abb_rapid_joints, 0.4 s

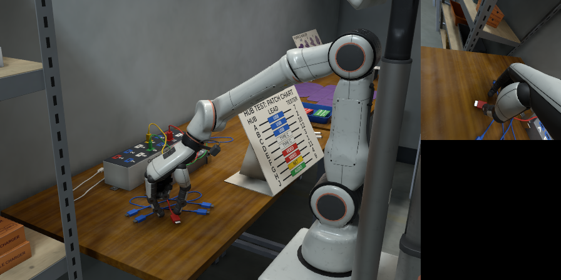R joints -5 -7 131 30 40 -81, 488 132 913, -3 -3 -100, 70 71 -4, 11, tips 21 44 176, 22 90 178, 9 62 106, -14 57 94, -30 56 84. Torso joints 434. Base. Camera -224 1035 1560, 50 -79 -36, -84 -54 1
MoveAbsJ [-4.6,-6.7,131.3,30.4,40.4,-80.9], vmax, fine, tool0;
g_MoveTo 11.0;
Set_thumb [21.3,43.6,176.2];
Set_index [21.7,89.6,178.0];
Set_middle [9.2,62.2,105.6];
Set_ring [-13.9,56.6,94.4];
Set_little [-30.0,55.6,84.5];
Set_torso [434.0];
Set_base [0.0,0.0,0.0];

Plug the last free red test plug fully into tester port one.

MoveAbsJ [-4.4,-6.3,132.0,32.2,39.2,-82.2], vmax, fine, tool0;
g_MoveTo 10.8;
Set_thumb [20.7,43.7,176.5];
Set_index [21.4,90.0,178.0];
Set_middle [9.1,62.1,105.6];
Set_ring [-13.9,56.7,94.3];
Set_little [-29.7,55.6,84.6];
